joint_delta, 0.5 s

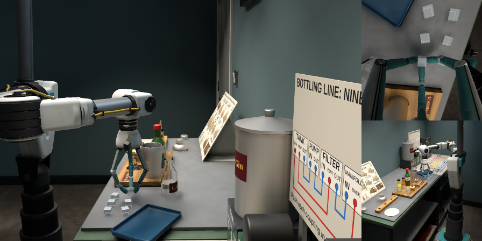R joints 103 65 -98 118 -87 88 76, 428 -238 48, 0 0 -100, -92 39 0, 17, tips 0 -16 199, 14 10 199, -10 6 198. Torso joints 290. Base. Camera 615 -1276 481, -2 98 -19, 100 2 -2

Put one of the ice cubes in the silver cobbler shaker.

R585364544424603575566485t500505498i495491497m502500500 B500500500
